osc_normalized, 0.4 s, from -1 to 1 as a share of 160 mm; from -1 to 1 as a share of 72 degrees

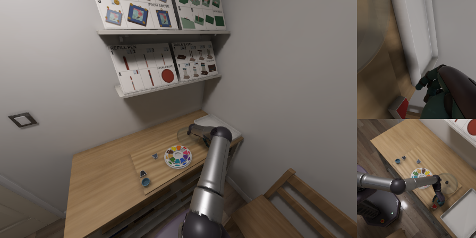R 475 -484 66, -58 -18 -80, 30 -96 0, 38, tips 15 11 124, 15 83 125, 6 43 74, -10 40 66, -22 39 60. Base. Camera 18 106 831, 69 -41 -59, -51 -86 0

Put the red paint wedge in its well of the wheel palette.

[-0.015, -0.012, -0.014, -0.001, 0.001, -0.015, 0.21, 0.000, 0.000, 0.000, 0.000, 0.000, 0.000, 0.000, 0.000, 0.000, 0.000, 0.000, 0.000, 0.000, 0.000, 0.000, 0.000, 0.000, 0.000]
